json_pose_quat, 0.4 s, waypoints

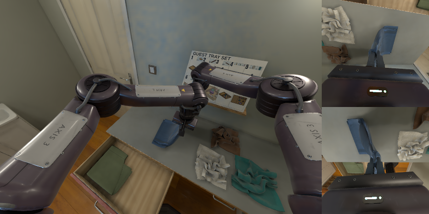R 628 -179 1144, -4 14 -99, -46 -88 -11, 7. L 502 -116 1142, 22 0 -97, 44 89 10, 4. Base. Head 0 43. Camera 144 -1 1645, 73 0 -69, 0 -100 0
{"right": {"position": [0.628, -0.179, 1.144], "rotation": [0.064, -0.970, 0.233, 0.035], "gripper": 0.007}, "left": {"position": [0.502, -0.116, 1.142], "rotation": [0.109, 0.230, 0.967, 0.027], "gripper": 0.004}, "base": [0.000, 0.000, 0.000], "head": [0.001, 0.750]}

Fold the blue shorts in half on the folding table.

{"right": {"position": [0.624, -0.167, 1.197], "rotation": [0.138, -0.949, 0.281, 0.033]}, "left": {"position": [0.508, -0.090, 1.195], "rotation": [0.111, 0.297, 0.944, 0.095], "gripper": 0.006}, "base": [0.000, 0.001, 0.000]}
